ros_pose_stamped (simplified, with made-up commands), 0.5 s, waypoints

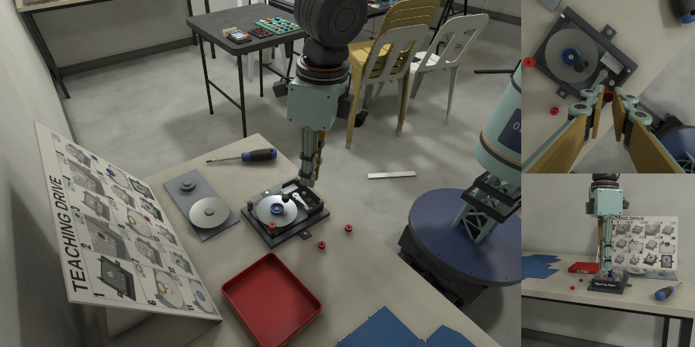R 817 -176 881, 0 -1 -100, -86 -51 0, 15. Base. Camera 1180 197 1360, -39 -62 -68, -84 55 -3
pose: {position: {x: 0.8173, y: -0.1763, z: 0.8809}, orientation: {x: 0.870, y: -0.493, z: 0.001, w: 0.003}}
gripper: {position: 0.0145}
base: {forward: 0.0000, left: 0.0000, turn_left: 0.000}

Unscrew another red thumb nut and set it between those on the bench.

pose: {position: {x: 0.8251, y: -0.1097, z: 0.8809}, orientation: {x: 0.634, y: -0.773, z: -0.002, w: 0.000}}
gripper: {position: 0.0080}
base: {forward: 0.0002, left: 0.0000, turn_left: 0.000}
